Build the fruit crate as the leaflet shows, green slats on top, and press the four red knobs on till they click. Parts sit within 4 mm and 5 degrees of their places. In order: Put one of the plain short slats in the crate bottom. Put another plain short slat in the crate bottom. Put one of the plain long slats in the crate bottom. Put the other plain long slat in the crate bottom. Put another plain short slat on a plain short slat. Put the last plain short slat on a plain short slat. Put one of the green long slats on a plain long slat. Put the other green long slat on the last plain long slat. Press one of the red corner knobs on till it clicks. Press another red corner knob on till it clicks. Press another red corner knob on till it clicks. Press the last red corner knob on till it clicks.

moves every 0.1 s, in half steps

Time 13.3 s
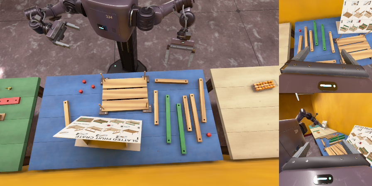C569 R411653388594507468467506406110e341690478 L550667353489573433402504520110e570656461

R500500503 L500500503
B498503505
B492509517
B485517534
B478525548
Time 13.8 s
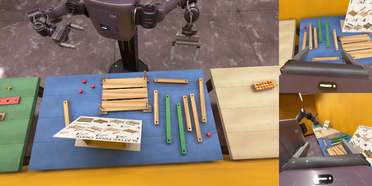C569 R418653387596506473472507404110e345690473 L558667360493573432401504515110e573656469

R513496506 B473531558
L507500504 B470534564
B470533565
B472531561
B476526552
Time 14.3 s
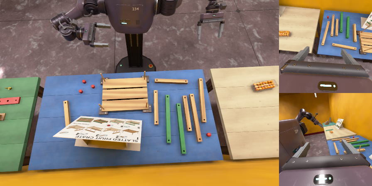C569 R461653392600507498498506400110e364690456 L603667401510573432401503489110e588656506

B482520540
B490512525
hold
hold
hold
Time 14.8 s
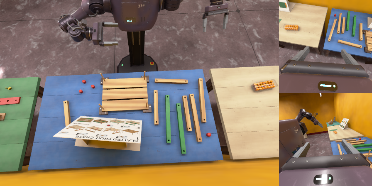C569 R469653394600507504504506400110e371690452 L611667412514573433401503483110e590656519

hold
hold
hold
hold
hold
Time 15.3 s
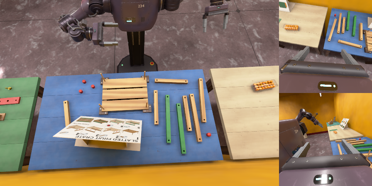C569 R470653394600507504504506400110e371690451 L611667412514573433401503483110e590656519

hold
L493508484500500500460
L490518463500502500460
L484528442502502501460
L480534425502502501500
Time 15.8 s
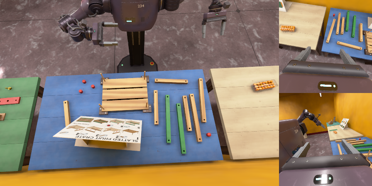C569 R469653394600507504504506400110e371690451 L608672402513574434401503484093e596653515

L477538415500504500460
L474538413500504500460
L474538413500502500471e565480416
L474538413500502500500e562488408
L476538414500502500500
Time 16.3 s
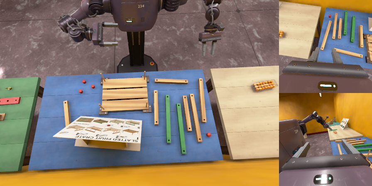C569 R469653393600507504504506400110e371690451 L601683377510575434401503487042e613647494

L476538414500502500500
L474540413502504501500
L474540413
L474538413500502500500
L474538413500504500500
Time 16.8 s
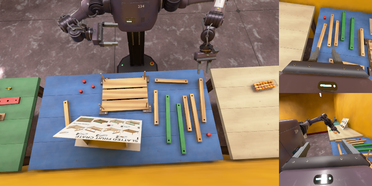C569 R469653393600507504504506400110e371690452 L595694352508576435400502490042e623648465

L477538413
L477538413500502500500
L474538413500504500500
L474538413e483524412
L477538413500502500500
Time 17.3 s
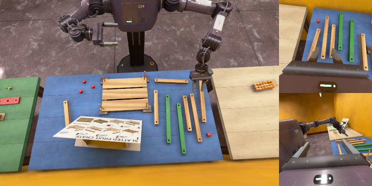C569 R469653393600507504504506400110e371691452 L588706327505577436400501493042e621656439

L477536413500502500500
L476538411502504501500
L476538411
L477538413500502500500
L477538415500504500500
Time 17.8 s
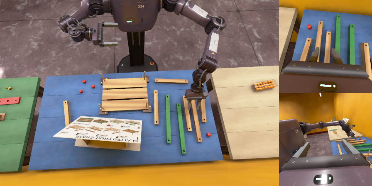C569 R469653393600507504504506400110e372691452 L581718302503578437400501496042e610663417

L481546426
L485554440
L494546464
L500534482
L502520494499500502500
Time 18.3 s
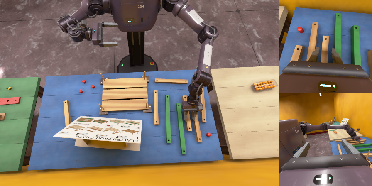C569 R469653393600507504504506400110e372691452 L578730290502578437400500497042e600668406

L502508501
hold
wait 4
L500496503
hold
L500496503
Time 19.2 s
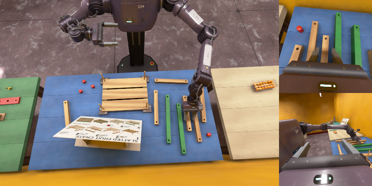C569 R469653393600507504504506400110e372691452 L579731290502578437400500497042e600668406

hold
hold
L500510500
L503520497
L503526497
L501524498
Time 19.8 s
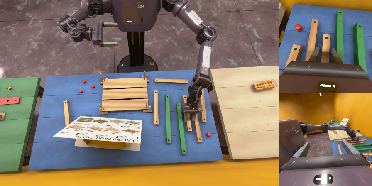C569 R469653393600507504504506400110e372691452 L579735289502578437400500497042e599669405

L498522499
L498518499
L500510500
hold
hold
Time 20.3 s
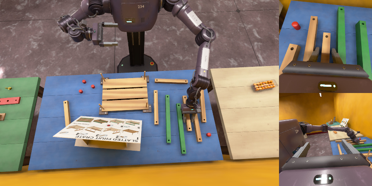C569 R469653393600507504504506400110e372691452 L579739288502578437400500497042e598671404

L500498503500502500460
L500498503500502500460
L500496503498500499460
L500496503498500499461
L500498503500500500500
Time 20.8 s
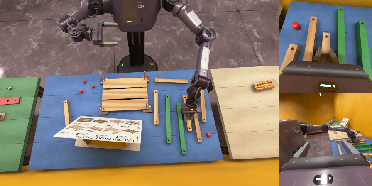C569 R469653393600507504504506400110e372691452 L579739289502578437400500498025e598671405

hold
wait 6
L497478503
L492458506
L473448519
L449448533
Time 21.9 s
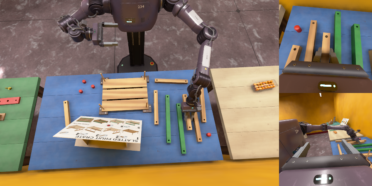C569 R469653393600507504504506400110e372691452 L576731290501578437400500498025e600669406

L431450541500498500500
L423456545e501484496
L422460546e498486493
L422460546
L420460548
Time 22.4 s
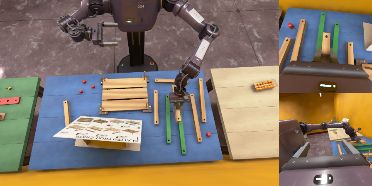C569 R469653393600507504504506400110e372691452 L558721301502577437400500497025e601665406

L419462549502498501500
L417460548
L419460547
L419460547e463476463
L420460548e457452461
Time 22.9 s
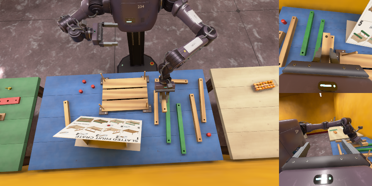C569 R469653393600507504504506400110e372691452 L535710314502577437400500496025e594662399

L424462546501498498500e453432460
L433466543e452428467
L450474531e463444476
L470484519e475460486
L487490512e485472493
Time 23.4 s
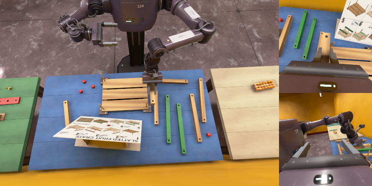C569 R469653393600507504504506400110e372690452 L517701324503578437400501495025e584646391

L494494508e491476498
Le493480499
L499496504
Le497486500
hold
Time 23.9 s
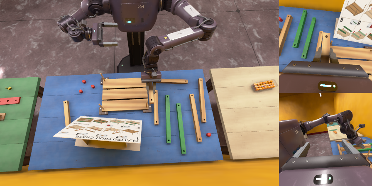C569 R469653393600507504504506400110e372691452 L516700325503578437400500495025e583641391

hold
hold
hold
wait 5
L492502504e488490495
L482502503e478484492
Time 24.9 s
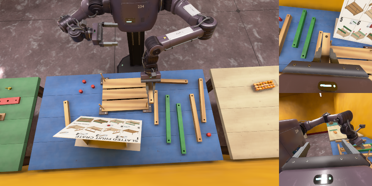C569 R469653393600507504504506400110e372691452 L514701325503578437400500495025e582640391

L475502502e477488491
L476502501e478488492
L483504501e480488493
L492508504e487490497
L497508503e493490499
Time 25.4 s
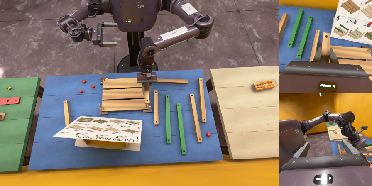C569 R469653393600507504504506400110e372691452 L509703325503578437400500495025e576636389

L500510503e497494500
L502512504e494500498
L503512503e498504499
L502508501
hold
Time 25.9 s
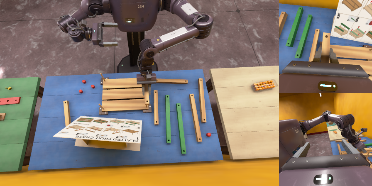C569 R469653393600507504504506400110e372691452 L509706324503578437400500495025e576636389

hold
hold
L502516504
L502536504
L502552501
L502558501
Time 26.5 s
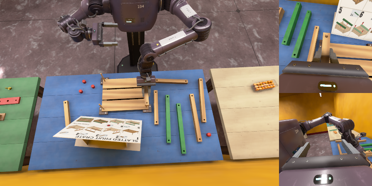C569 R469653393600507504504506400110e372691452 L509715325503578437400501495025e575639388

L503564503
L502562504
L500556503
L500546503
L502534504
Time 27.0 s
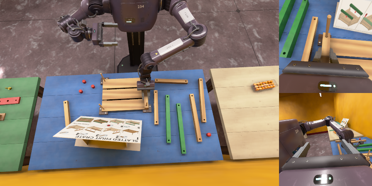C569 R469653393600507504504506400110e372691452 L509731325503578437400500496025e574648387

L502522504499500502521
L503510503
hold
hold
hold
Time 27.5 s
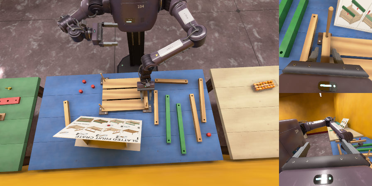C569 R469653393600507504504506400110e372691452 L509733325503577437400500495046e575650387

hold
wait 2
R520510498500500500460 L503476503e498482499
R538522493499500502460 L509452502
R557534485499500504460 L532434506500498500500
R572542483499500507500 L553428511
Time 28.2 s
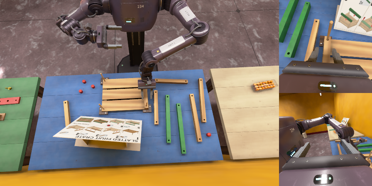C569 R476658391600508505504506400102e369686448 L512724325503577437400500495046e578644389

R574546481499502510460e482452440 L563432512
R566544480499504510465e504488433 L563440512
R565546479500504513500e534532416 L565442513498498499500
R572552477499502520500e554546399 L575438514
R580556476498502524500e566540394 L586438513497496500500
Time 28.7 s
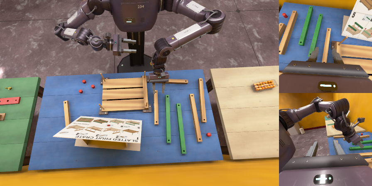C569 R496671385598520503502506400052e374687427 L530706328504577436400500494046e594636400

R585558477498502524500 L596442510496496499500
R585558480498502524500 L597448509496494499500
R583556479498502524500 L599454507496492499500
R580556476498502524500 L601460504493492499500
R578558477498502524500 L602466503491492498500
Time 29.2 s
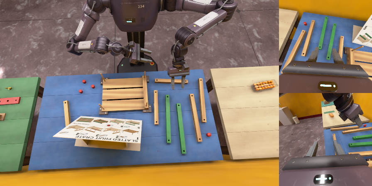C569 R519687378591541502500505400052e395692403 L558693330508574433401500488046e612637420

R579556478498502524500 L604468504491492498500
R580556476496502523500 L604468504491492498500e531514568
R580556476496502523500 L604466504491490498500
R578556477499502523500 L602466503491490498500
R576554475499502523500 L601466504491488498500
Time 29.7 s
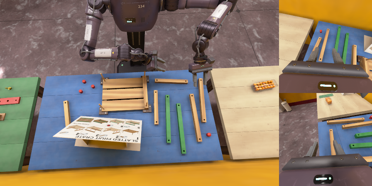C569 R541703371580560500498503400052e419689388 L587684331515568428402501480046e621642440

R576554475496502523500 L601464504490488497500
R578554477496502523500 L601464504488488495500
R576554478498502521500 L598464505487486497500
R571556478499502517500 L584468506488486498500
R560560482498502514500 L563474506491490498500
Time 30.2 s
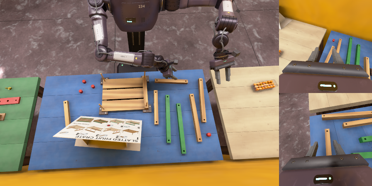C569 R563719364566575498496501400052e446682383 L615676331526560424405500468046e623648453

R544558488498502509500 L537482503494494498500
R524546497499502504500e541510514 L514492502
R507532501e518512510
R502516501e509506505
hold
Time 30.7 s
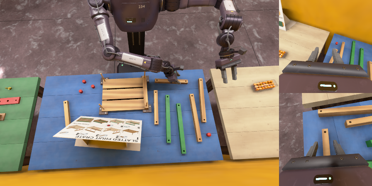C569 R570731362563578497495500400052e454683385 L620674331528558423406500465046e623649454

hold
hold
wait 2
R496498505 L493496502
L492496501
hold
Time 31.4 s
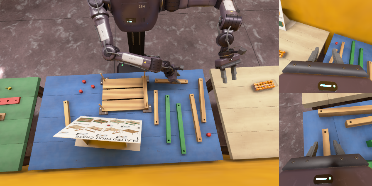C569 R570731362563578497495500400052e454683385 L620673331528558423406500465046e623649454

R496498502 L497498503
hold
hold
R499506502
R500518500
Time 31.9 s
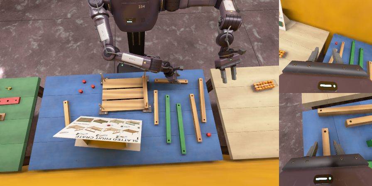C569 R570732362563578497495500400052e454683385 L620673331528558423406500465046e623649454

R502524501
R503522500
R502520501
R502520501
R500512503
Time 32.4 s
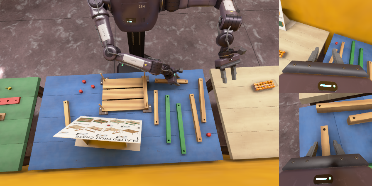C569 R571739362563578497495500400052e455685387 L620674331528558423406500465046e623649454

hold
R499500502
R499498502500500500460
R497498503500498500460
R497498503500500500460
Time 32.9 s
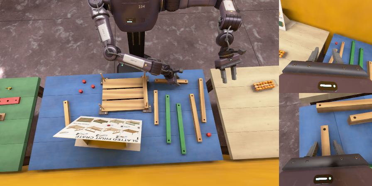C569 R571739362563578498496500400044e456685387 L620674331528558423406500465046e623649454

hold
R499498502498500499463
hold
hold
R497498500501500498500
hold
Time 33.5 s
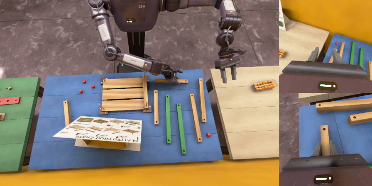C569 R571739362563578497495500400025e456685387 L620673331528558423406500465046e623649454

hold
hold
R497498503
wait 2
R497476503
R492452504498502499500
R468436504500512500500
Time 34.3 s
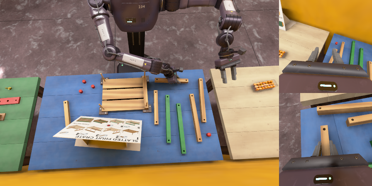C569 R570734362563578497495500400025e454684386 L620674331528558423406500465046e623649454

R444428508500522500500
R427426509500526500500
R420428511500530500500e447504494
R416430510502532501500e453496494
R415432507502532501500e447464482
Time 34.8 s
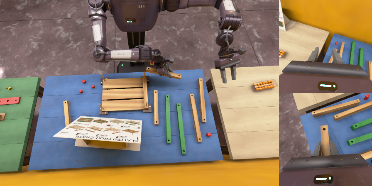C569 R553716364561577483472500404025e439684383 L619673331528558423406500465046e623649454

R413436500500532500500e438432474
R407444495502532501500e431416476
R400452489502534501500e429410485
R398460482502534501500e424408494
R397468473502532501500e420410505
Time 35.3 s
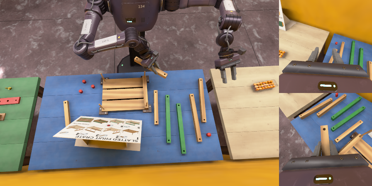C569 R528701362553577465444500417025e418662379 L620674331528558423406500465046e623649454

R395476466502532501500e421412519
R396484459502532501500e426426526
R397490457500532500500e430456533
R397496455500530500500e435468537
R398498453500530500500e442476537
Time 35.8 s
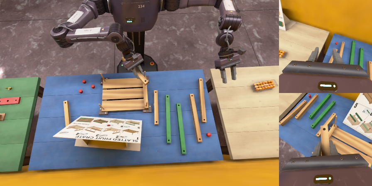C569 R497697349538578450420501440025e397646387 L620674331528558423406500465046e623649454

R398498453500530500500
R400502454500530500500
R399504452500532500500
R399508452500532503500
R399510452500530503500
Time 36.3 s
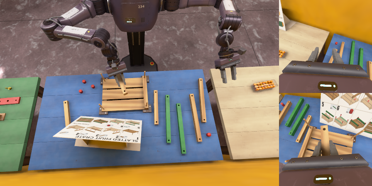C569 R472697337524578442407501464025e384646397 L620673331528558423406500465046e623649454

R402510451500530500500
R405510454500530500500
R413510458500528500500
R435508469500520500500e491498511
R460504482500512500500
